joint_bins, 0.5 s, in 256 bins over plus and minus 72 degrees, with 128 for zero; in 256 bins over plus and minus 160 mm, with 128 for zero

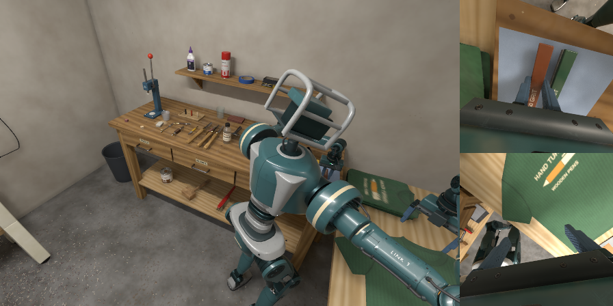R joints 51 97 -18 124 114 -115 35, 269 -399 259, 0 0 -100, 0 -100 0, 110. L joints 76 25 -81 97 -102 94 -72, 450 66 44, 0 0 -100, -61 79 0, 23. Torso joints 405. Base. Camera -484 -427 836, 42 69 -59, 87 -49 5

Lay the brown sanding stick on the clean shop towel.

128 128 128 128 128 128 128 255 124 128 125 127 124 124 127 0 128 128 128 128
